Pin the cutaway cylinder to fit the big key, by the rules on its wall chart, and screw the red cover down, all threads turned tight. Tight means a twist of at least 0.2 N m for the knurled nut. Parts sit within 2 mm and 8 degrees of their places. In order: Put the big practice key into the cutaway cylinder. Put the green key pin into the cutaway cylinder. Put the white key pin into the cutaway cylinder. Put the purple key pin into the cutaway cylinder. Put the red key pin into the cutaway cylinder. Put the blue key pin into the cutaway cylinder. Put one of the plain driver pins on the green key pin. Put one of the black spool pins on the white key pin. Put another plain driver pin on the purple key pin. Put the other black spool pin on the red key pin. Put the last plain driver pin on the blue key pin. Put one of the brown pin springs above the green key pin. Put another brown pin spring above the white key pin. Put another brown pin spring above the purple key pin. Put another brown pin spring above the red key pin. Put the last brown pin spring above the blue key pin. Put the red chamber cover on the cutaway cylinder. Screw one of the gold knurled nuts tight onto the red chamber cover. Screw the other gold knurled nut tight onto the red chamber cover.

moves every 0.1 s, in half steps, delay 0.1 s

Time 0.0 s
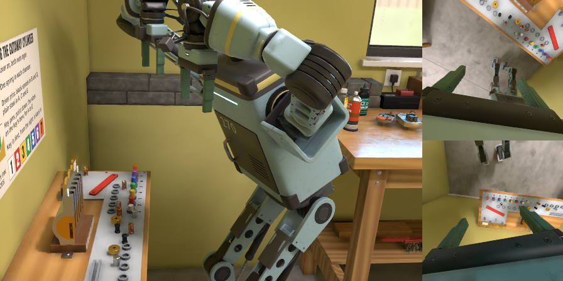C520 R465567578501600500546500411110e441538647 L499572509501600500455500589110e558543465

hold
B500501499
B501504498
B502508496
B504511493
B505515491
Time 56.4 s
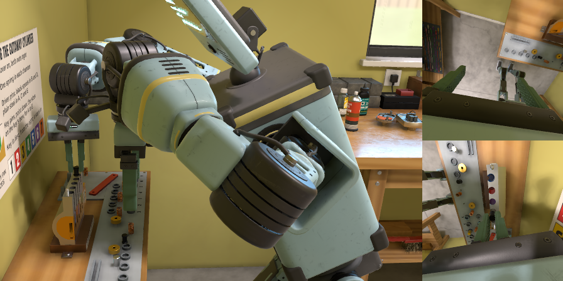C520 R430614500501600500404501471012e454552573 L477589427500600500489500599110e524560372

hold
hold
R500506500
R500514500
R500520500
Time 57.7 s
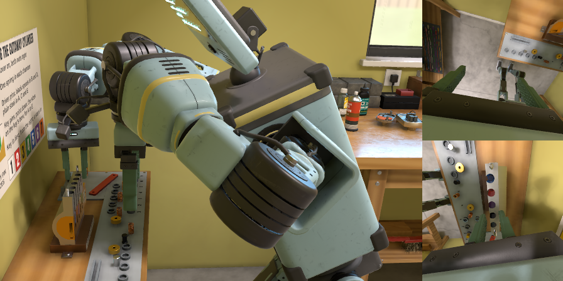C520 R430618500501600500404501471026e454554573 L477589427500600500489500599110e524560372

hold
Re496512505
Re489530504
Re486540504
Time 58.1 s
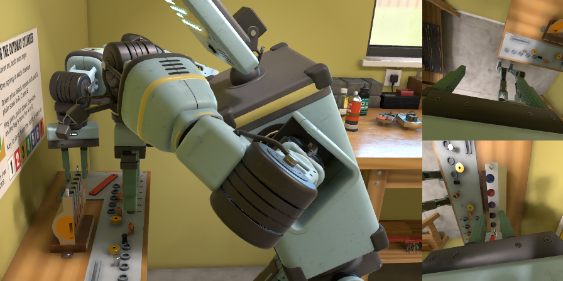C520 R431618500501600500404501471026e452557573 L477589427500600500489500599110e524560372

Re488542508
R504498498e491536505
R513482487e496514489
R526470472e502492473
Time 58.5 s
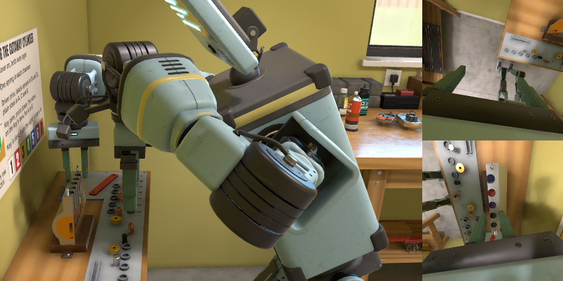C520 R431616499501600500404501471026e451564573 L477589427500600500489500599110e524560372

R546484447e504488457
R564506426e505496437
R569528420e506506430
R567540423e507514428
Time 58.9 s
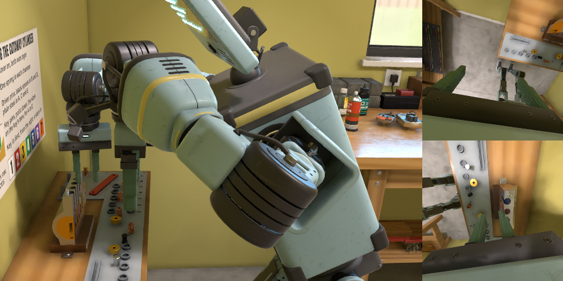C520 R444617485501600501404501471026e452563561 L477589427500600500489500599110e524560372

R563550427e508526431
R562560432e509538432 Le502496501
R555570437
R545574446
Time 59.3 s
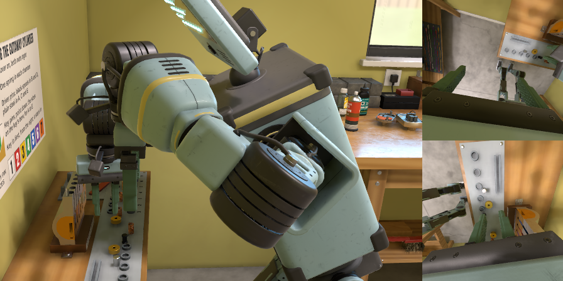C520 R457629470501600501404501471026e454570546 L477589427500600499489501599110e524559372

R531578466
R515564482
R505536494
R501510498
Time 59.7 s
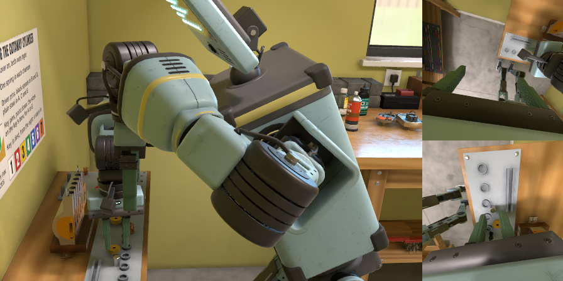C520 R462642464501600500404501471026e455577540 L477589427500600500489500599110e524559372

hold
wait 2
R500502500
R497518500
R496534499501500498500
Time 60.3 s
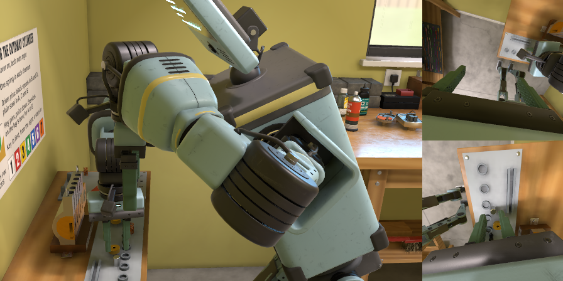C520 R461644464501600500404501471026e455578541 L477589427500600500489500599110e524559372

R497536500
R500528500
R500514500
hold
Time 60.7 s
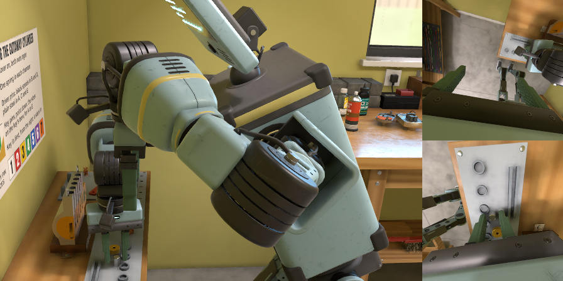C520 R461650464502600501404502471026e455581540 L477589427500600500489500599110e524559372

hold
R500500500500500500474
hold
hold
hold
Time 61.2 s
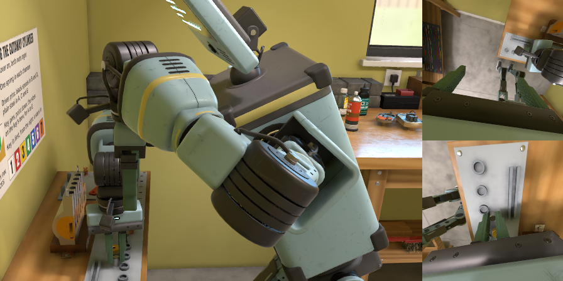C520 R461650464502600501404502471012e455581540 L477589427500600500489500599110e524559372

R500496500
R500480500
R499458502
R490434512
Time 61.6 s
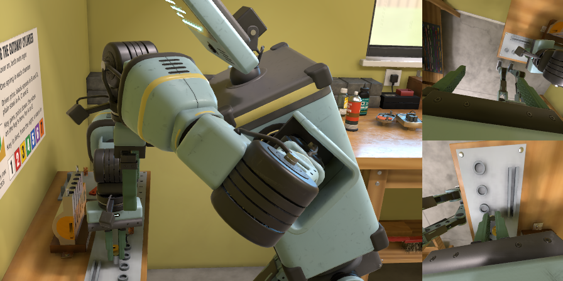C520 R461645465502600501404502471012e455579540 L477589427500600500489500599110e524559372

R479418522
R468418533
R458422541
R452428549
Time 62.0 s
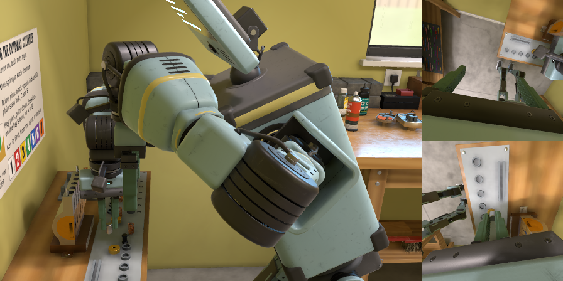C520 R454628471501600501404502471012e453570548 L477589427500600500489500599110e524559372

R447434552
R444442555
R442446558
R439458561
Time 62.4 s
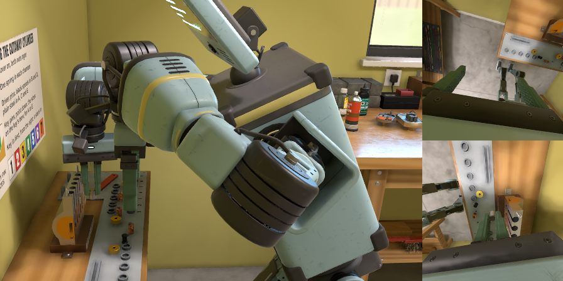C520 R442615483502600501404502471012e452564559 L477589427500600500489500599110e524559372

R439470561499500502500
R453496547
R470518530
R487520513
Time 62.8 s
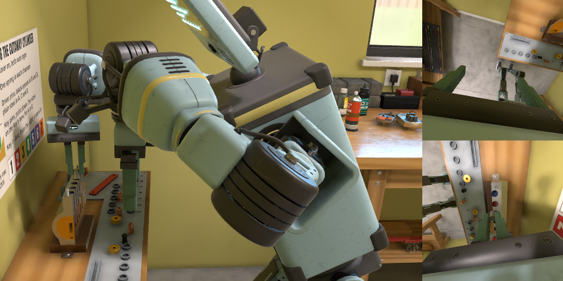C520 R432613493501600500404501471012e451564568 L477589427500600500489500599110e524559372

R496506502
hold
hold
R500508500
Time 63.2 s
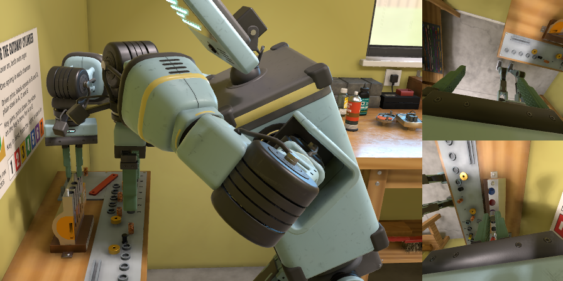C520 R431614494501600500404501471012e451565568 L477589427500600500489500599110e524559372

R499516502503500500500e500500497
R499520502
R500518500500500500500
R501512498
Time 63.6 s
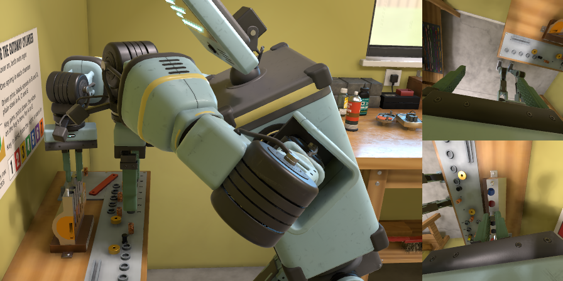C520 R431618494501600501404501471012e450566568 L477589427500600500489500599110e524559372

R500504500
hold
hold
R500500500500500500514
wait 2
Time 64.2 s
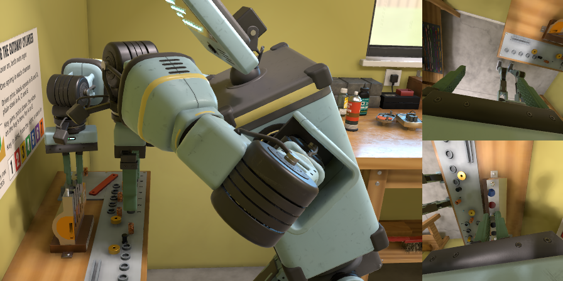C520 R431618494501600501404501471024e450566568 L477589427500600500489500599110e524559372

hold
R507490498
R519474495
R542478490
